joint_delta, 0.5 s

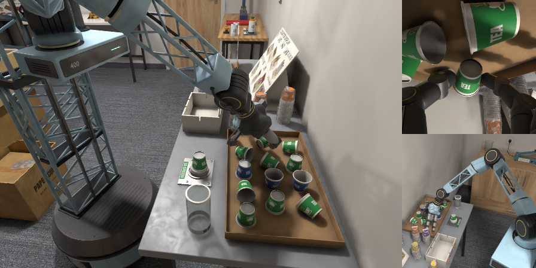R joints 39 67 47 99 -27 17 -144, 814 68 900, 29 51 -81, -86 50 0, 37, tips 0 -33 176, 30 121 161, 0 28 178, -30 121 161. Torso joints 619. Base. Camera 896 -613 1387, -34 74 -58, 91 41 -2

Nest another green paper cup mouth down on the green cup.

R365367391473432719657485t500502499i500499501m500497499r500500501 B500500500
